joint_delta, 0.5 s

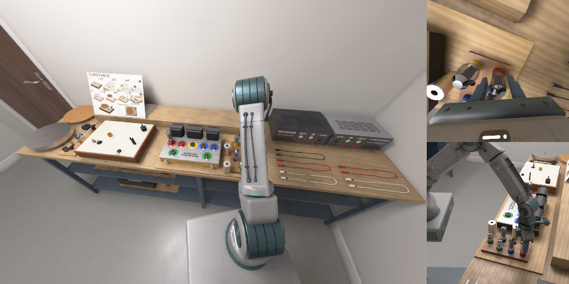R joints 4 45 -21 95 22 44 -43, 578 -183 89, 0 0 -100, 13 -99 0, 46. Torso joints 550. Base. Head -10 48. Camera 2 136 759, 66 -11 -74, -17 -99 0

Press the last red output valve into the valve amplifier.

R504505505501501491493473 B500500500
